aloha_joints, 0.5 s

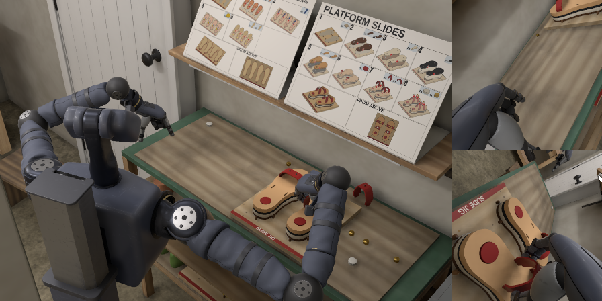R joints 125 109 -102 113 112 -77 -70, 385 -466 901, 39 -15 -91, 36 93 0, 51, tips 15 10 124, 24 77 125, 6 76 125, -10 43 56, -22 42 51. L joints 85 48 -64 114 86 -76 16, 492 111 921, 0 0 -100, -64 77 0, 63, tips 15 6 124, 15 -100 125, 6 -43 74, -10 -41 66, -22 -39 60. Torso joints 512. Base. Camera -837 -717 1991, 74 32 -59, 39 -92 -1
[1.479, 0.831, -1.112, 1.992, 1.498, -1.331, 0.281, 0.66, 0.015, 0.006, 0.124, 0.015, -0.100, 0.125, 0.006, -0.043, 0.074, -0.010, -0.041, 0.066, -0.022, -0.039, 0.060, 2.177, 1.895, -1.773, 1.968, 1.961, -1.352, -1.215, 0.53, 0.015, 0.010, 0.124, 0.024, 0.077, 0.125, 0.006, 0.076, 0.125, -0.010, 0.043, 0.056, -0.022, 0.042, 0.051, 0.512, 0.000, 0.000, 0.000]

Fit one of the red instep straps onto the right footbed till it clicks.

[1.479, 0.830, -1.112, 1.992, 1.498, -1.331, 0.281, 0.66, 0.015, 0.007, 0.124, 0.015, -0.100, 0.126, 0.006, -0.044, 0.074, -0.010, -0.041, 0.066, -0.021, -0.039, 0.060, 2.165, 1.905, -1.789, 1.973, 1.956, -1.329, -1.230, 0.38, 0.016, 0.024, 0.123, 0.024, 0.070, 0.125, 0.006, 0.070, 0.124, -0.010, 0.043, 0.056, -0.021, 0.041, 0.052, 0.512, 0.000, 0.000, 0.000]
